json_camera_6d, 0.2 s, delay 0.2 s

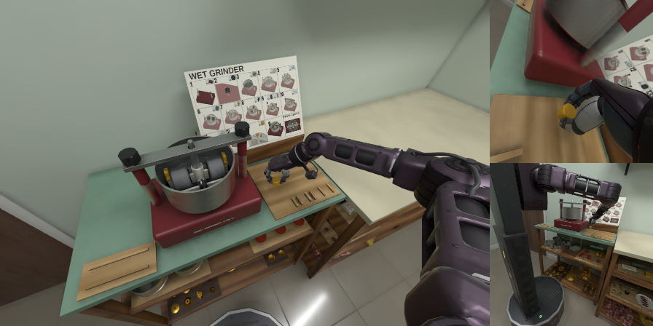R 107 60 649, 0 69 72, -96 -19 19, 20, tips 13 22 104, 20 55 106, 5 54 105, -8 34 49, -18 33 44. Base. Head -8 46. Camera 1395, 0 -69 -72
{"arm": {"position": [0.107, 0.060, 0.649], "rotation": [-0.268, 0.698, -0.664, -0.963, -0.192, 0.187], "gripper": 0.020, "thumb": [0.013, 0.022, 0.104], "index": [0.020, 0.055, 0.106], "middle": [0.005, 0.054, 0.105], "ring": [-0.008, 0.034, 0.049], "little": [-0.018, 0.033, 0.044]}, "base": [0.000, 0.000, 0.000], "head": [-0.138, 0.803]}

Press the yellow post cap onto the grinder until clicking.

{"arm": {"position": [0.081, 0.034, 0.541], "rotation": [-0.160, 0.711, -0.685, -0.987, -0.114, 0.111], "gripper": 0.005, "thumb": [0.014, 0.037, 0.100], "index": [0.018, 0.046, 0.103], "middle": [0.005, 0.047, 0.103], "ring": [-0.009, 0.035, 0.048], "little": [-0.018, 0.034, 0.043]}, "base": [0.000, 0.000, 0.000], "head": [-0.138, 0.803]}
